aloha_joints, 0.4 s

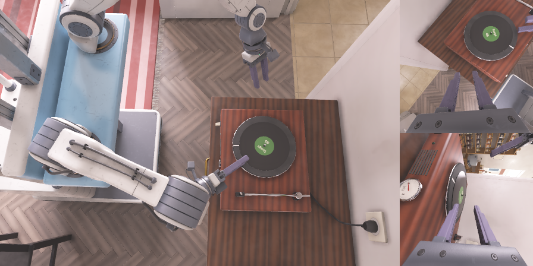R joints 23 72 120 -58 -85 80, 746 -159 120, 79 59 -20, 16 12 98, 37. L joints -1 43 101 46 26 92, 802 102 180, 29 -32 -90, -74 -67 0, 30. Torso joints 793. Camera 619 -337 1045, -2 28 -96, 100 3 -1
[-0.009, 0.742, 1.755, 0.804, 0.462, 1.614, 0.38, 0.400, 1.256, 2.090, -1.015, -1.477, 1.396, 0.46, 0.793]

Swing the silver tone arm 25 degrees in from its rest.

[-0.207, 0.749, 1.736, 0.819, 0.454, 1.641, 0.38, 0.412, 0.981, 2.096, -1.084, -1.068, 1.638, 0.46, 0.793]
